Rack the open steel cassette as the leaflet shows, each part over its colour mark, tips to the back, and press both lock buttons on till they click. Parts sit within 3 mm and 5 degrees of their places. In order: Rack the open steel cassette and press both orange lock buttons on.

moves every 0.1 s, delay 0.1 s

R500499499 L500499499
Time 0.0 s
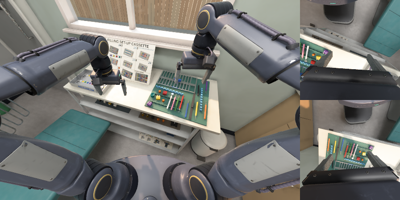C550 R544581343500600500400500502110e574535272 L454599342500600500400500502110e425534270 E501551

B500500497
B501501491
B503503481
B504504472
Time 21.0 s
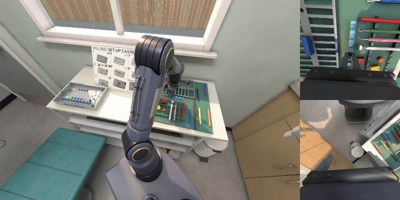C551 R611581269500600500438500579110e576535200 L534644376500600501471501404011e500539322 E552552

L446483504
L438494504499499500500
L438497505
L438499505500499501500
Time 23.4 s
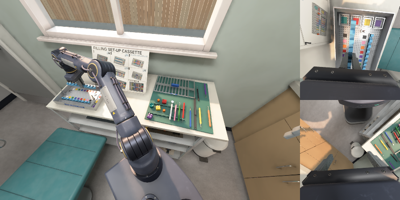C551 R612581269500600500438500579110e577535200 L378636391500600500480500402011e445575349 E552552

L493528500
L500521500
L501513499
hold
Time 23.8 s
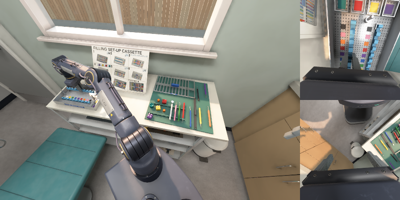C551 R612581269500600500438500579110e577535200 L373648391500600500481500402011e439584350 E552552

hold
hold
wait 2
L501499500
hold
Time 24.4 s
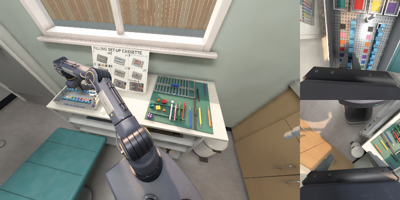C551 R612581269500600500438500579110e577535200 L373649391500600500481500402011e439584350 E552552

L501499499
hold
hold
L499502499501499501500
L498506499
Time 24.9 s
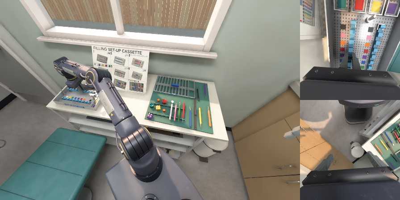C551 R612581269500600500438500579110e577535200 L373649391500600500481500402011e439584350 E552552

L499506499500499500500
L500504499
L500501498500501500500
L500501497500502500500
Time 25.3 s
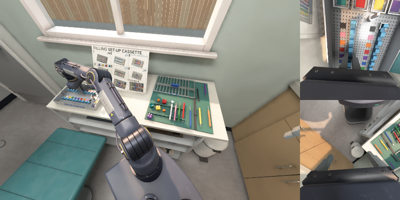C551 R612581269500600500438500579110e577535200 L373652391499600500482500402011e439584351 E552552

L502502498
L504501498
L504501499
L502500500500501499500
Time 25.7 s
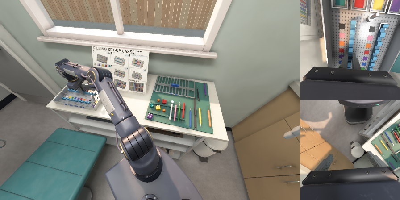C551 R612581269500600500438500579110e577535200 L373652391499600500480500402011e441583351 E552552

L501501500
L500502500
L499502499
L499502499
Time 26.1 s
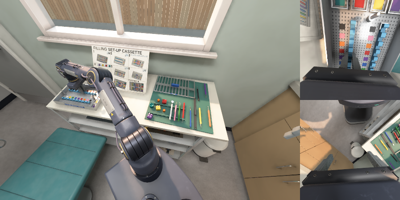C551 R612581269500600500438500579110e577535200 L373653391500600500480500402011e440584351 E552552

L500501499500499500500
hold
L500500499
hold
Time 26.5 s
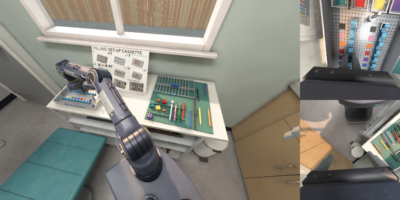C551 R612581269500600500438500579110e577535200 L373654391500600500480500402011e439585351 E552552

L500500499500500501510
L500500499500500501509
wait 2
L500497499
L500488499
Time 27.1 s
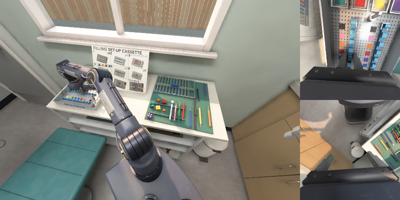C551 R612581269500600500438500579110e577535200 L373654391500600500480500402020e440585351 E552552

L501478499
L505462499501501500500
L514451499501503500500
L533462498500507500500
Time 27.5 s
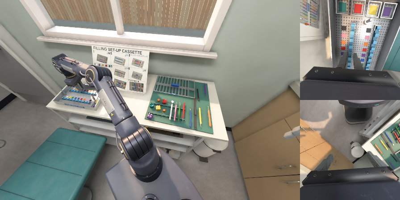C551 R612581269500600500438500579110e577535200 L375642391499600501479501402020e441580350 E552552

L551480497499511500500e548457499
L563492496500513500500e553456494
L567497496500514500500e548457484
L566499496499514500500e539462477
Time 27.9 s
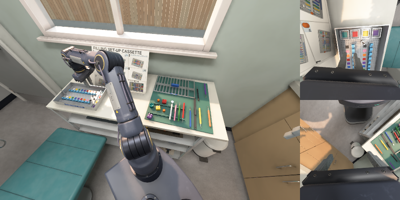C551 R612581269500600500438500579110e576535200 L397634390499600501464501407020e459562347 E552552

L568500496499514500500e532465473
L566500496499513499500e524471470
L566499496500514499500e517475469
L565499496500514500500e511478469
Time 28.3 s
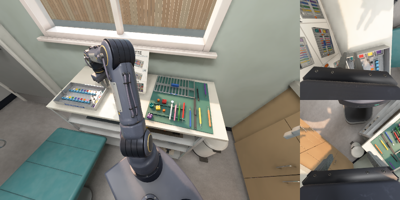C551 R612581269500600500438500579110e576535200 L427634389499600501445500417020e473546335 E552552

L567499496500514500500
L567500496500514499500
L566500496499513499500
L565499496499513500500
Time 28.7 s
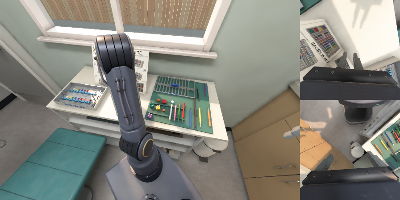C551 R612581269500600500438500579110e576535200 L456634388500600501428500430020e476538322 E552552

L566499497500514500500
L567499496500514499500
L566500496500513499500
L566500496500514499500
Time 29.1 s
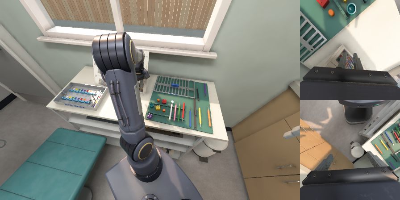C551 R612581269500600500438500579110e576535200 L485634386500600500415500447020e477536319 E552552

L566499496500514499500
L567499496500514499500
L566500497500514500500
L567500497500514500500
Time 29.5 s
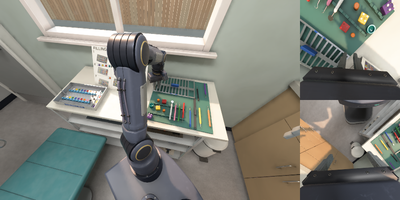C551 R612581269500600500438500579110e576535200 L514634385500600500406500466020e485537321 E552552

L566499496500513499500
L566499496500514499500
L566500497500514499500
L565500497500513500500
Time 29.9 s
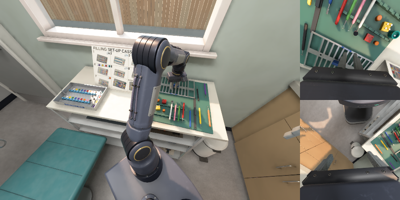C551 R611581269500600500438500579110e576535200 L544635384500600500401500486020e500541326 E552552

L566500497500514500500
L565502497500514499500
L563505496500513499500
L553510497501511499500
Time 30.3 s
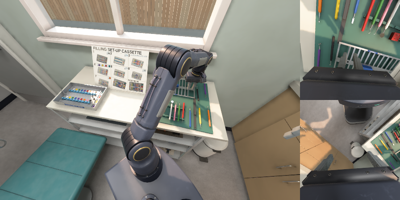C551 R611581269500600500438500579110e576535200 L573635382500600500400500507020e518549330 E552552

L541514498501509499500
L526514499500506499500
L512512499
L503508499
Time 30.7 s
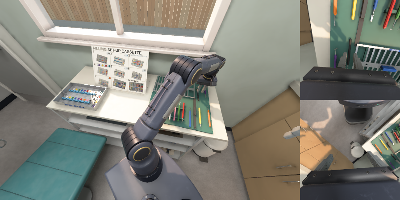C551 R611581269500600500438500579110e576535200 L589641382500600500402500519020e531560333 E552552

hold
hold
hold
hold
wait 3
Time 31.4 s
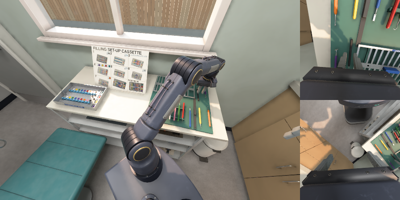C551 R611581269500600500438500579110e576535200 L589643381501600500402501519020e532561333 E552552

L498506499
L497513499
L498518500500501501500
L499519500
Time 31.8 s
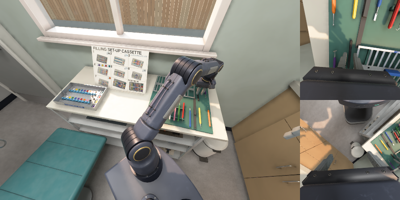C551 R611581269500600500438500579110e576535200 L589647381500600500402500519020e532561333 E552552

L499514499
L499509499500500499486
L500504499
hold
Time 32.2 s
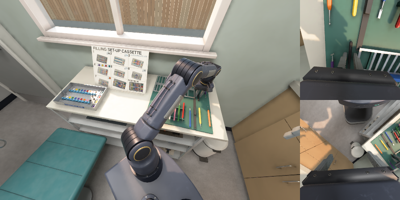C551 R611581269500600500438500579110e576535200 L589653381500600500402500519020e533564334 E552552

hold
L499499500
hold
hold
L499499499500500500497
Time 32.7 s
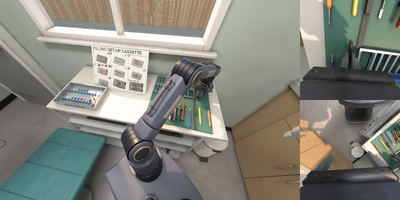C551 R611581269500600500438500579110e576535200 L589653381500600500402500519009e533564335 E552552

hold
hold
L500499500
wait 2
L499490499
L498479499
L491465498
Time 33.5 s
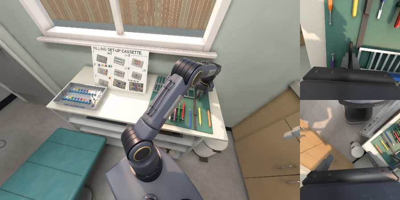C551 R611581269500600500438500579110e576535200 L589650381501600500402501519009e533564334 E552552

L480457495
L462468492
L445484489
L437494487
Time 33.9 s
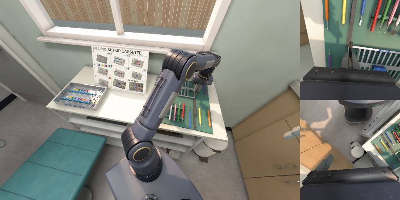C551 R611581269500600500438500579110e576535200 L576636379501600500402501519009e523553331 E552552

L437498487
L437499487
L436499487500500501500
L436499487
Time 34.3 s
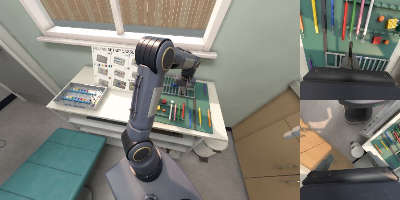C551 R611581269500600500438500579110e576535200 L549635374501600500402501519009e503541325 E552552

L436499488
L436499489
L437499491
L436499492
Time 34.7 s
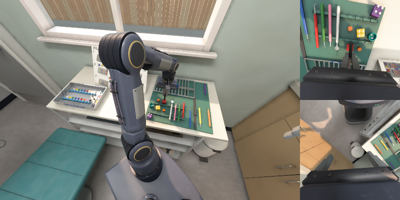C551 R612581269500600500438500579110e576535200 L521635369501600500402501519009e482535318 E552552

L436498493
L435498495
L436499496
L435499497
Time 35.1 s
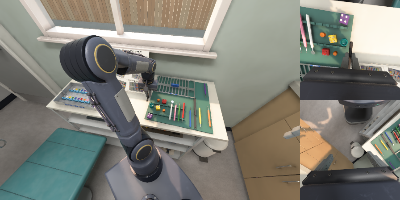C551 R612581269500600500438500579110e576535200 L493635367501600500402501519009e465535308 E552552

L436499498
L435499500e489502488
L436499502
L436499503
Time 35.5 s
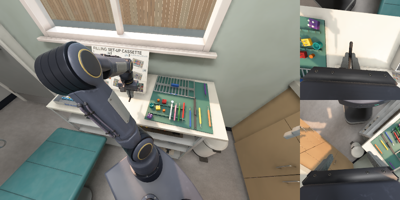C551 R612581269500600500438500579110e576535201 L465635367501600500402501519009e458535300 E552552

L436499504
L437499505500500500500
L439498505
L443498506
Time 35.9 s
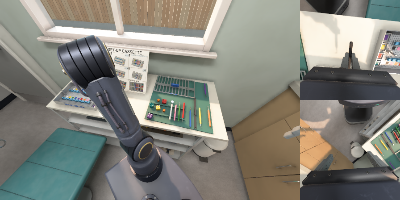C551 R612581269500600500438500579110e577535201 L438635368502600499402502519009e465535307 E552552

L449499505
L449500504501501501500
L443499504
L440501504
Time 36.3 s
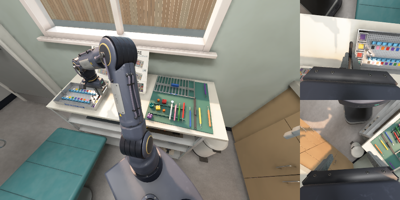C551 R612581269500600500438500579110e576535200 L414634371500600500402500520009e475543331 E552552

L442505503
L451511502
L472520501
L490524500
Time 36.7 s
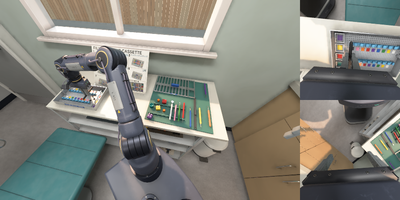C551 R612581269500600500438500579110e577535200 L392638373501600500402501520009e463557345 E552552

L498519499
L500512498e500507506
hold
hold
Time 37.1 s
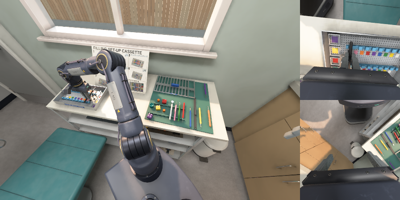C551 R612581269500600500438500579110e577535200 L390646373500600500402500520009e460562348 E552552

L500499499
hold
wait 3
L501499499
hold
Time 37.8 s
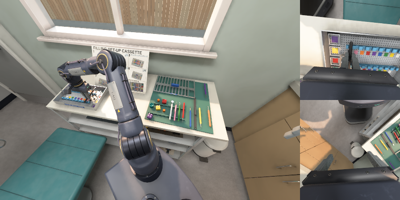C551 R612581269500600500438500579110e577535200 L390646373500600500402500520009e460562349 E552552

hold
L500505499
L501512498
L501513498
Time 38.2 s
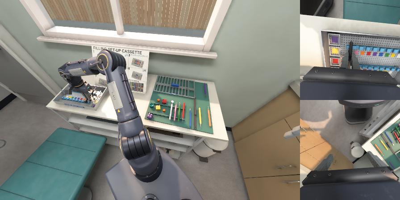C551 R612581269500600500438500579110e577535200 L391648373500600500402500520009e460563349 E552552

L500509499500500500505
hold
hold
L500499499
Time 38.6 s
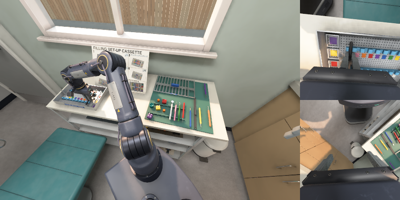C551 R612581269500600500438500579110e577535200 L391652373500600500402500520009e460564350 E552552

hold
hold
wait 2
L500490499
L502479499
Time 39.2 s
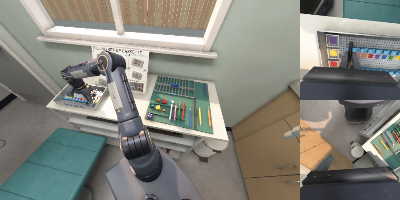C551 R612581269500600500438500579110e577535200 L391651373500600500402500520014e460564350 E552552

L508464498
L517456496
L535467492
L553484489500500500508e533463468
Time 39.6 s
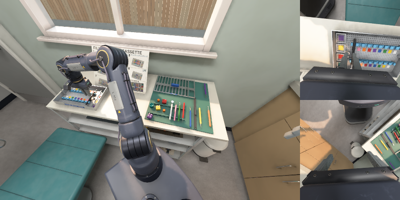C551 R612581269500600500438500579110e577535200 L397636372500600500402500520014e464556344 E552552

L561494488e527462456
L562499488e505462438
L562500487499501499500e482468427
L563499488
